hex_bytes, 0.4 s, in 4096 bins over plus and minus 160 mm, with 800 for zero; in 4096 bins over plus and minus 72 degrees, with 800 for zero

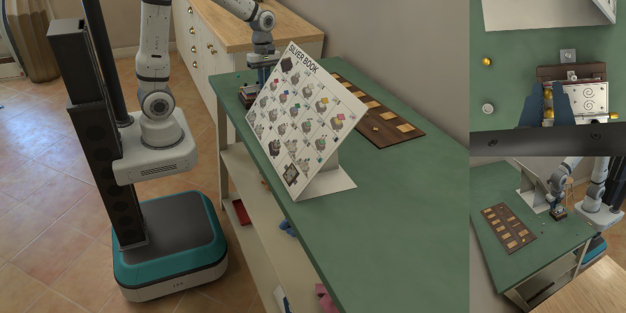R 106 583 1097, 7 98 -20, -95 0 -32, 11. Base. Camera 1506, 0 64 77, 100 1 0

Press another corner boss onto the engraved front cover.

8067FF7E6800800800FFB800800800
